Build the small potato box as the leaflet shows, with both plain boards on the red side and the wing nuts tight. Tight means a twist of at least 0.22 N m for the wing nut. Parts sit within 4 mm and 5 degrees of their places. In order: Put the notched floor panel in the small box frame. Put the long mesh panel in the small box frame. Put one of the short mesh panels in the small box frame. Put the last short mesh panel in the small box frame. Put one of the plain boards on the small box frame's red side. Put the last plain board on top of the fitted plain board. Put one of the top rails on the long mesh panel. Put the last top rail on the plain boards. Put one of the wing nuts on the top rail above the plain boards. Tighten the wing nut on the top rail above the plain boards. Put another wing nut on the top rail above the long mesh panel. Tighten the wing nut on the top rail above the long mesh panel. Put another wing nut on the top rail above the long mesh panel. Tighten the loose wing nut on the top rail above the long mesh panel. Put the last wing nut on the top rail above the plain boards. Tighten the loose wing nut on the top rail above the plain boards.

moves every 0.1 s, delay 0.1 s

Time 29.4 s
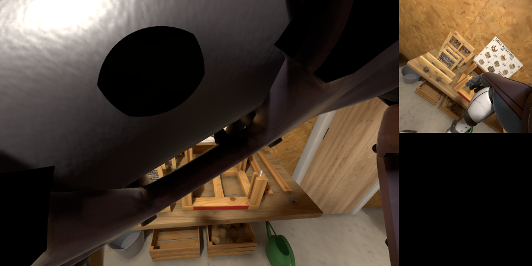C528 R468557275500600500500500600080t513490603i518589604m503590605r489590602l476588586e531492268 E500528

hold
R499500500
Ri501500500r500491501l500498501
Rm501500500r500464495l502480506
Ri502500500m502500500r502446473l505455497
Rr502456456l506448473
Rl504467460
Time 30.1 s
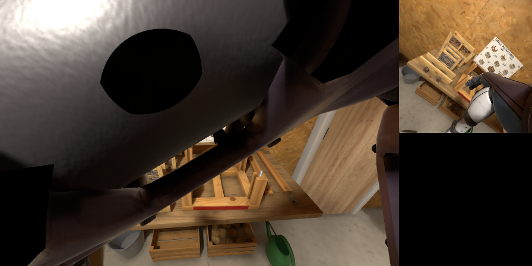C528 R468557275500600500500500600080t513490603i520589604m505590605r491536578l481543583e531492268 E500528

Rl501489468
Rl500500488
Rr500501496l500500496
R500498500r500501496l501501498
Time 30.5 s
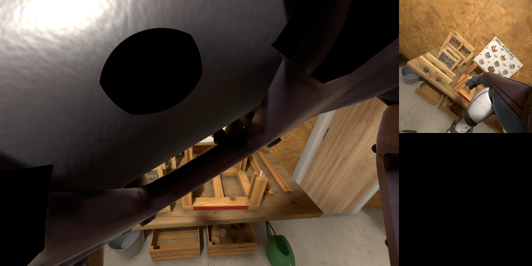C528 R468557275500600500500500600080t513489603i520589604m505590605r491533559l482532552e531492268 E500528

R500494500r500500498l501500498e500494500
R499488500r500500499l500500499e500487500
R499482500e500482500
R499477500e501480500
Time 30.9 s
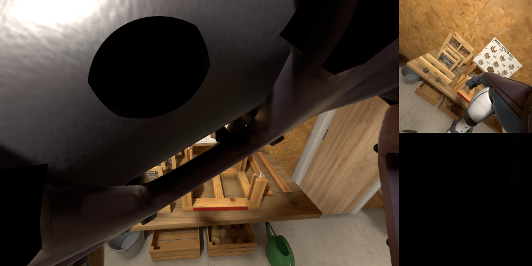C528 R468557275500600500500500600080t513489603i520589604m505590605r491533556l482532550e531491267 E500528

R500476500e501479500
R500477500e501479500
R499479500e500480500
R499479500e500480499
